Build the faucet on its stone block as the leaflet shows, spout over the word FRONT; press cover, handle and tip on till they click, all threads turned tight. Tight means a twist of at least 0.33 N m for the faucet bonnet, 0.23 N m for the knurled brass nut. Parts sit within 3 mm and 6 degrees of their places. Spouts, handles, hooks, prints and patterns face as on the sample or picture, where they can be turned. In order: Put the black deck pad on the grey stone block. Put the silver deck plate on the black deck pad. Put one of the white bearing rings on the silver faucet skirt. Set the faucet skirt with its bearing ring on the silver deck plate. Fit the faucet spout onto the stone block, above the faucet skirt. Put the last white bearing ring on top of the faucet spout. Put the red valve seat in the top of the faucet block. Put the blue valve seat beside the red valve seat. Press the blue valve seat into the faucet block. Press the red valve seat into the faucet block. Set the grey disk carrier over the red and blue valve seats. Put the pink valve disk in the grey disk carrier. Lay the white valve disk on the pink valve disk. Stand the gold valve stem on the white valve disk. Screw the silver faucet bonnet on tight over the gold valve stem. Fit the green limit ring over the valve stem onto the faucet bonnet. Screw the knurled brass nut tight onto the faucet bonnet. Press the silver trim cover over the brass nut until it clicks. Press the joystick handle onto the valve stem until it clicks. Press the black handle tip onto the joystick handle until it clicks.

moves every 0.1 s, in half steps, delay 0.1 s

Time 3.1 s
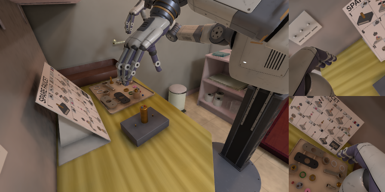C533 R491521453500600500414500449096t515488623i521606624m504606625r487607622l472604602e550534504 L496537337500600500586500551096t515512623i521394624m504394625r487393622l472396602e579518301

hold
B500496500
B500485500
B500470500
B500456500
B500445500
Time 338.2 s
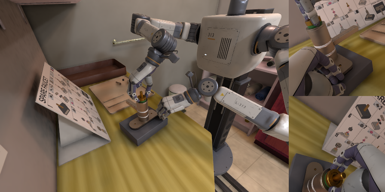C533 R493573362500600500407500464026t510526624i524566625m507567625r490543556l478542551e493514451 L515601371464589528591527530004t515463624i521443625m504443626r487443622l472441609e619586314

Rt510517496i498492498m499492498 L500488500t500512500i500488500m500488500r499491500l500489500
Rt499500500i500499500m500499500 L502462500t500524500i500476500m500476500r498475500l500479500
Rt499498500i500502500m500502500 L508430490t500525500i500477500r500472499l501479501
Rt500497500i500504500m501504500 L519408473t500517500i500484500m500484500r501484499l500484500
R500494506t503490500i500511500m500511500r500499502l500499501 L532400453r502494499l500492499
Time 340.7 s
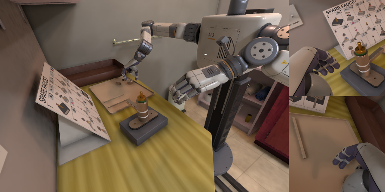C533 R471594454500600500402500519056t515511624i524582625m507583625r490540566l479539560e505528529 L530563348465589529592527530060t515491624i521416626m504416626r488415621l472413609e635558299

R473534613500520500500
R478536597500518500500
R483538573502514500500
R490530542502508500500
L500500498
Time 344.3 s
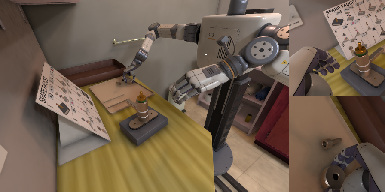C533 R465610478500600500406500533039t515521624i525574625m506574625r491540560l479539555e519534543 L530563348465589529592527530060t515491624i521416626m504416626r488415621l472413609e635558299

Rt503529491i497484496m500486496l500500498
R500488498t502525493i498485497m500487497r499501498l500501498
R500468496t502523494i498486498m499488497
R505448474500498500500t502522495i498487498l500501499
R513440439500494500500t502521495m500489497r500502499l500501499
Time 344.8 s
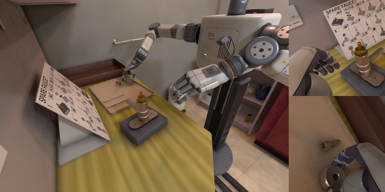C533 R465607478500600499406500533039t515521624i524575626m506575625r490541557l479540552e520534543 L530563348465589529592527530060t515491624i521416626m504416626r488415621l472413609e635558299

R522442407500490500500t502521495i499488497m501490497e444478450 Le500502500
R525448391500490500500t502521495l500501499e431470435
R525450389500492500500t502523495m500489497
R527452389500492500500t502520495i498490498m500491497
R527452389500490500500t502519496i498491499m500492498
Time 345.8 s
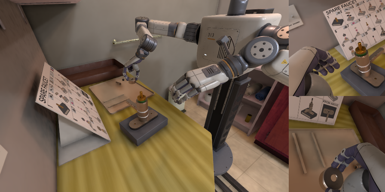C533 R477582429499600500402499520038t515521624i524573625m506574625r490543556l478542551e494520508 L530563348465589529591527530060t515491624i521416626m504416626r488415621l472413609e635558299

R525452389500490500500
R527452387498490500500i499491498
R525452389500490500500
R527452389500490500500e502468394
R527450389500492500500t502518496e509466392
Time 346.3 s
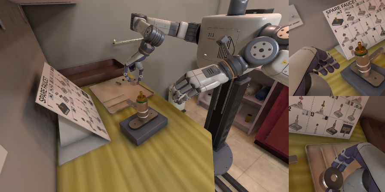C533 R483571402500600500401500511038t515521624i524573625m506574625r490543555l478542551e489514483 L530563348465589529592527530060t515491624i521416626m504416626r488415621l472413609e635558299

R527450389498492500500e516468395
R525452389498490500500t501519496i499490498e520476401
R525452389498490500500e526478401
R526466393500490500500e528486407
R526482399498492502500e530494411
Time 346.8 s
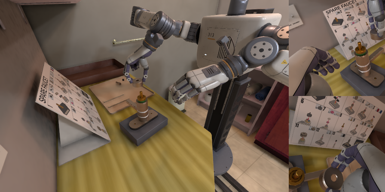C533 R490559376500600500400500504038t514521624i524573625m506574625r490543555l478542551e493507458 L530563348465589529592527530060t515491624i521416626m504416626r488415621l472413609e635558299

R519512423498492502500
R510540460t503522494i498489497m500490497
R502546490500498500500t502519495i498490498m500491497
R498530502t502518496i498491498m500492498
Rt502519496m500491498
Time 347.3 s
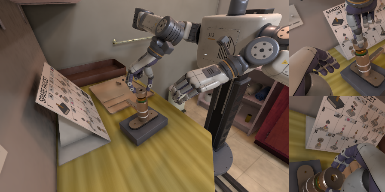C533 R493565363500600499400500500038t514521624i524573625m506574625r490543555l478542551e497510444 L530563348465589529592527530060t515491624i521416626m504416626r488415621l472413609e635558299

Ri499490498
hold
R500500500
R500500498
R502500498498500502500
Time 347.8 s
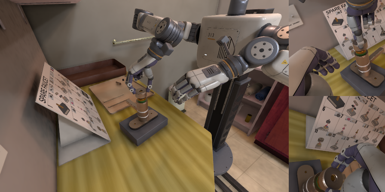C533 R493565363500600499400500500038t515521624i524573625m506574625r490543555l478542551e497510444 L530563348465589529592527530060t515491624i521416626m504416626r488415621l472413609e635558299

R502502498
R502504500
R500508500
R500510500
R500510500
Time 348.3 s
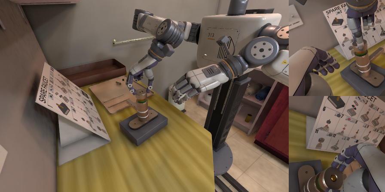C533 R493566363499600499400499500038t515521624i524573625m506574625r490543555l478542551e497510444 L530563348465589529592527530060t515491624i521416626m504416626r488415621l472413609e635558299

R500510498
R500510498
R500510500
R500510500
R500510500
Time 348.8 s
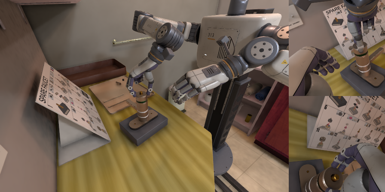C533 R493568362499600499400499500038t515521624i524573625m506574625r490543555l478542551e497512443 L530563348465589529592527530060t515491624i521416626m504416626r488415621l472413609e635558299

R500510500
R500510500
hold
R500504500
Rt502521495i498489498m500490497
Rt502524494i498488498m500489497
Rt502527492i498487497m500488496
R500506500t504537486i497481495m500483494
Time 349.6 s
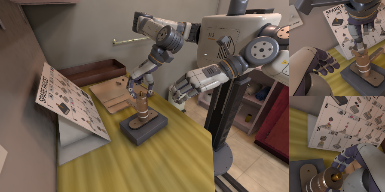C533 R493570362499600498400499500037t514521624i524573625m506574625r490543555l478542551e496513443 L531563348465589529591527530060t515491624i521416626m504416626r488415621l472413609e635558299

R500508500t504539484i497479494m500481493
R500512500t505539484
R500514500
R500516500
R498518500
hold
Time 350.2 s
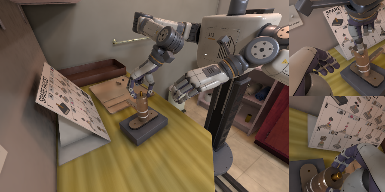C533 R493570362498600498400498500037t514522624i524573625m506574625r490543555l478542551e496513443 L531563349464589529591527530060t515491624i521416626m504416626r488415621l472413609e635558299

hold
R498508500
R498500500e502492500
hold
R500500500
hold
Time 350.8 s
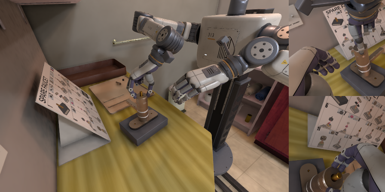C533 R493570363499600498400499500037t514522624i524573625m506573625r490543555l478542551e497512443 L531563348465589529591527530060t515491624i521416626m504416626r488415621l472413609e635558299

Rt504536487i498480495m500483494
Rt503529492i498485497m500487496
R500498498t503528492
hold
R500496500
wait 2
R500500500t501515497i499492499m500493498
Rt500500499i500499500m500499500
Rt500498500i500502500m500502500
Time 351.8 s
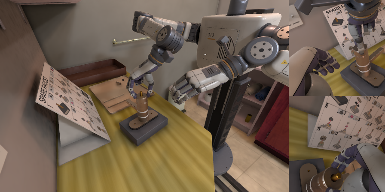C533 R493570362499600498400499500038t514520624i524574626m506574625r490543555l478542551e497512443 L530563348465589529592527530060t515491624i521416626m504416626r488415621l472413609e635558299

R498498502t500496500i500504500m500504500
R495486514500498500500t500490500i500510500m500510500r500499502l500499501
R485476533500496500500t501491500r500498506l501498505
R471486565500490500500t501495500i500504500m500503500r500499504l500499504
R458510596498484498500r500497504l501498504e467502613
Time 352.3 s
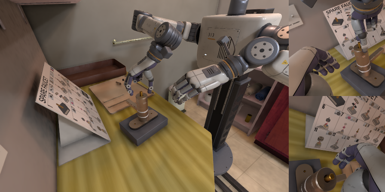C533 R491567366499600498400499498059t515510624i524583626m506584626r490542559l478540554e496511446 L531563348465589529591527530060t515491624i521416626m504416626r488415621l472413609e635558299

R451528614498482498500t500501501r500499505l500499504e466512640
R449532616496480498500l501499504e476518643
R451534614498480500500t500501500r500501503e486526645
R453534614498480500500r500500502e498528646
R453534614498480498500l500500501e510532646
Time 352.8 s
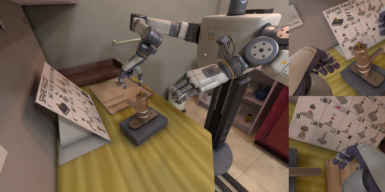C533 R480573392500600496402499482057t515511625i524583626m506582625r490541565l479539559e489514477 L530563348465589529592527530060t515491624i521416626m504416626r488415621l472413609e635558299

R451534616498482498500e522532645
R449534614498482498500e534534641
R451536614498482498500e546534638
R451534612496480498500e555538630
R451532612498480498500e561534618
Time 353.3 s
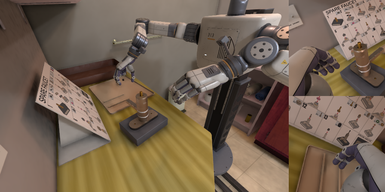C533 R468582419502600494405500467057t515511624i524583626m506582625r490540566l479539560e495522510 L530563348465589529592527530060t515491624i521416626m504416626r488415621l472413609e635558299

R449532616498480500500e566532605
R449534616498482500500e568526591
R451536616498482498500
R449534614498480498500
R451534612498480498500
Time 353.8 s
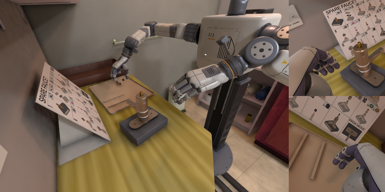C533 R455590449505600492413500451057t515511624i524583626m506582625r490540566l479539560e513530538 L530563348465589529591527530060t515491624i521416626m504416626r488415621l472413609e635558299

R451534614498480498500
R451534612498480498500
R452536608498482500500
R462536586498484500500
R474536559
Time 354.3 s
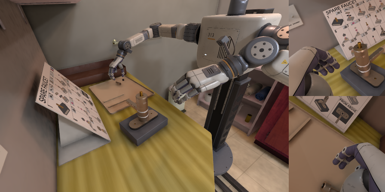C533 R445598473507599491420500440057t515511624i524583626m506582625r490540566l479539560e521533544 L530563348465589529591527530060t515491624i521416626m504416626r488415621l472413609e635558299

R487524529500494500500
R494512510
hold
hold
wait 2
R500510496t500506500i500494500m500494500
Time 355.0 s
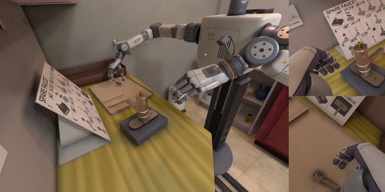C533 R443602478507599491422500437057t515511624i524583626m506582625r490540566l479539560e522534545 L530563348465589529591527530060t515491624i521416626m504416626r488415621l472413609e635558299

R498520496500502500500t500512500i500488500m500488500
R498530496t500512500i500488500m500488500
R496532498500502500500t500511500m500494500
R498530498t500503500i500494500m500495500
R498528498t500503500
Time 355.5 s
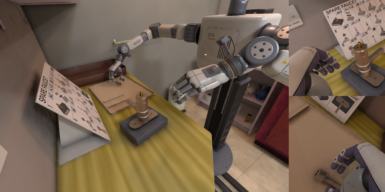C533 R442606478507599491422500438031t515524624i524570626m506570626r490540566l479539560e520534544 L530563348465589529592527530060t515491624i521416626m504416626r488415621l472413609e635558299

R500520500t500503499i500497499m500497499
R500516500t501511497i499494498m500494498r500500498l500501498
Rt500501500i500500499m500499500r499500500l500501500
Ri500502501r500500501
Rr500500501l500500501
